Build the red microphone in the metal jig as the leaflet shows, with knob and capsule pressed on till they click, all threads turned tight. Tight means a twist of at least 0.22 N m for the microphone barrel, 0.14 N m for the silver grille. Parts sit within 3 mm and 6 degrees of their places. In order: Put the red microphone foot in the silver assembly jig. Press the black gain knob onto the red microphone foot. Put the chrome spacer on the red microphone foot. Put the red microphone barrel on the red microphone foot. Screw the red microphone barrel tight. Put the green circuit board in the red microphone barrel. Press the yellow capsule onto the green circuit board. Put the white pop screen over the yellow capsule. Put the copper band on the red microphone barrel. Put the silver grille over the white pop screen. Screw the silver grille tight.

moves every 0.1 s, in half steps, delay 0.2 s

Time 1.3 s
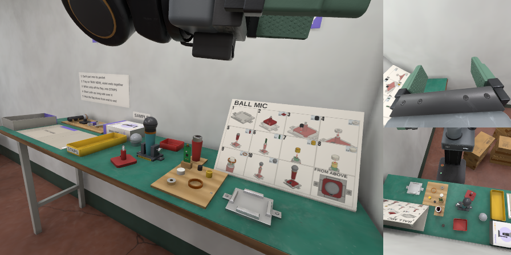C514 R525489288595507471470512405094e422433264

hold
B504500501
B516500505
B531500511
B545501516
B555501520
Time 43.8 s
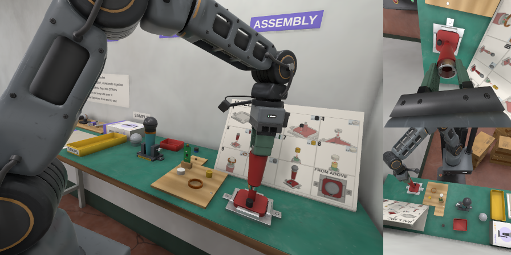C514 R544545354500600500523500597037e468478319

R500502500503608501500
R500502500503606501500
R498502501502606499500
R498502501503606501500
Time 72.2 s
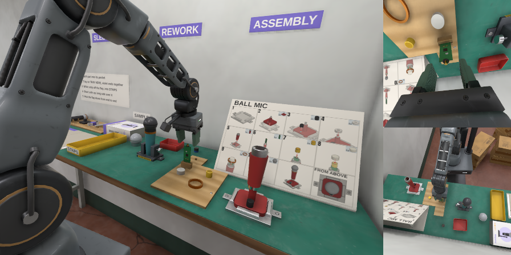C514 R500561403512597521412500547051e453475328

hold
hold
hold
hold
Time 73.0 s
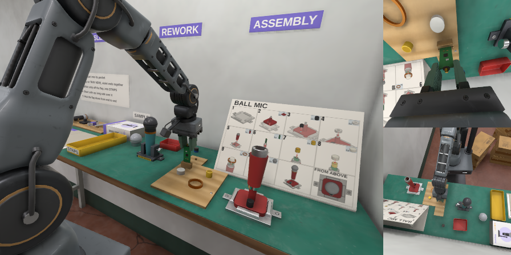C514 R500563403512597521412500548028e453476329

R502462499
R504442498
R508434494
R521436479
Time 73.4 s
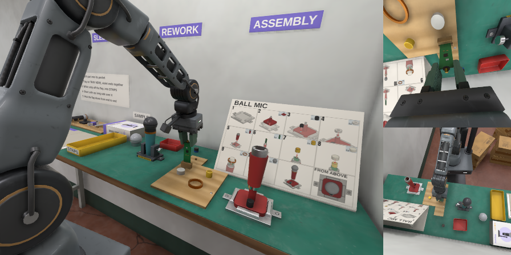C514 R500557403512597521412500547028e452475327

R536442464500498500500
R553446452500496500500
R562444443498496501500
R565442440498496501500
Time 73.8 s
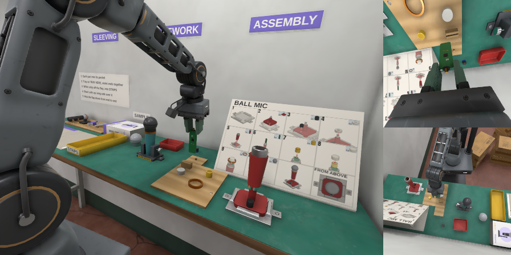C514 R507544397511597522411500546028e450473321

R566442437498496501500
R565446436499496498500
R564448434499496498500
R565448429499494498500
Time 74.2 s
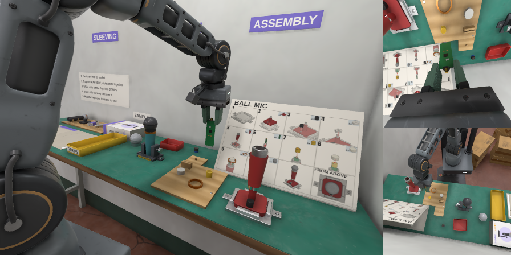C514 R519533386510597521410499544028e452473318

R564452427498494501500
R562456428498496501500
R560460429497496499500
R553466437499496498500
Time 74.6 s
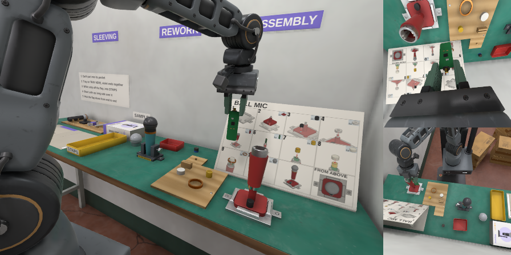C514 R534522369509597521408499540028e456473316

R544476447
R533494461500498500500
R523510472
R511522486
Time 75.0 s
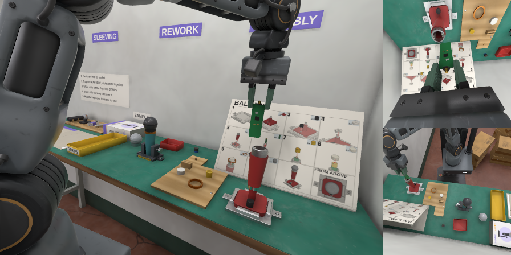C514 R543517358509597522407500538028e460474314

R505526496
R502516499
hold
R500500500
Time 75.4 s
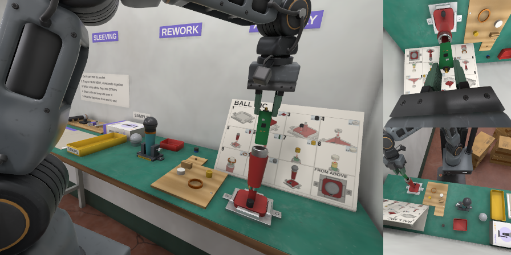C514 R545521356509597522407500537028e461475314

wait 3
R500502500
R500506500
R500508500
R500510500
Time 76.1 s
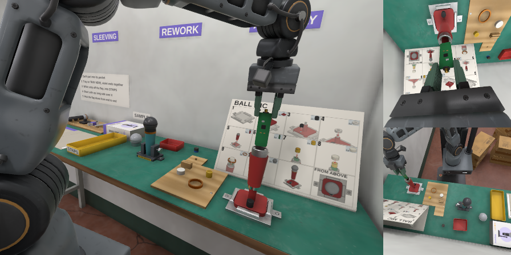C514 R545522356509597521407500537028e461475314

R500510500
R500512500
R500508500
hold
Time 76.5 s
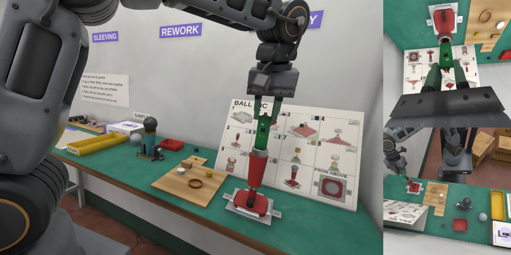C514 R545524356509597521407500537028e461475314

hold
R500514500
R500528500
R500538500
R500540500
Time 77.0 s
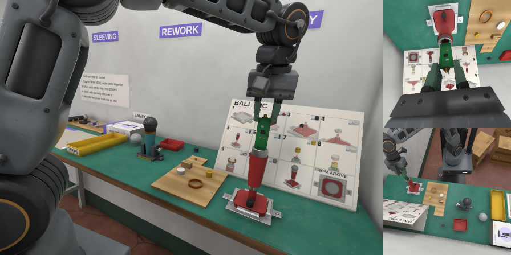C514 R545525356509597522407500537028e461475314

R500542500
R500540500
R500530500
R500520500
